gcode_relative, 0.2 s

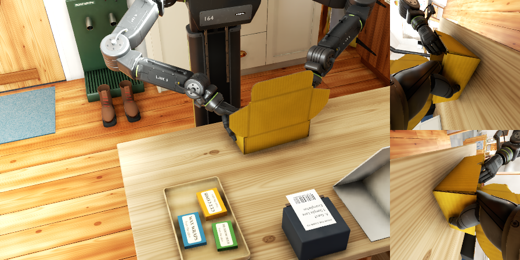R 567 -80 23, 66 0 -75, -4 100 -3, 5, tips 11 33 104, 17 50 104, 3 51 104, -11 51 102, -23 51 91. L 540 136 30, 50 5 -87, -9 100 1, 4, tips 13 -39 102, 18 -55 104, 4 -55 103, -10 -55 101, -23 -58 92. Base. Camera 1597 -351 896, -78 11 -62, 19 98 -7

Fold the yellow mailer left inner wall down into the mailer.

T1 G91 G1 X0.0 Y0.0 Z0.0 A0.0 B0.0 C0.0 S0.0
T2 G91 G1 X3.0 Y0.0 Z-4.4 A0.4 B-4.2 C0.1 S0.0
